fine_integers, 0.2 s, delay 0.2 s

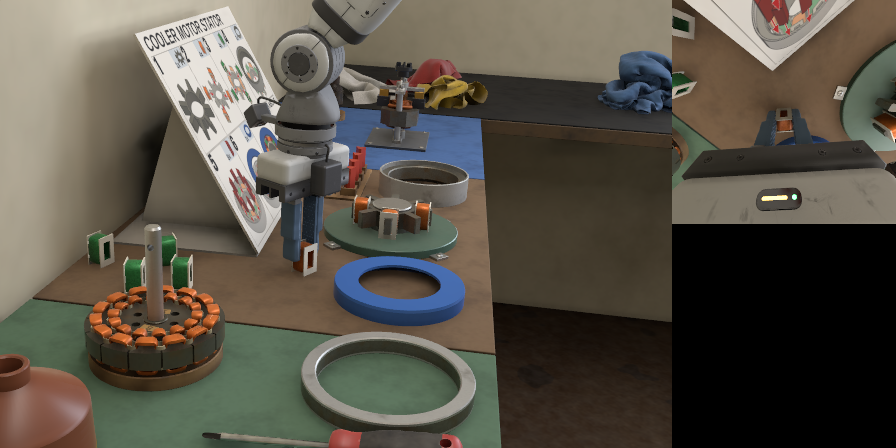R 627 -123 31, 0 -1 -100, -63 -78 0, 22. Camera 581 747 382, 1 -94 -34, -100 -2 5
62726,-12327,3081,29576,-10472,71,2211

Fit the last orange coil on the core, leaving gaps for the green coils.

62668,-12378,5032,29576,-10470,73,1310
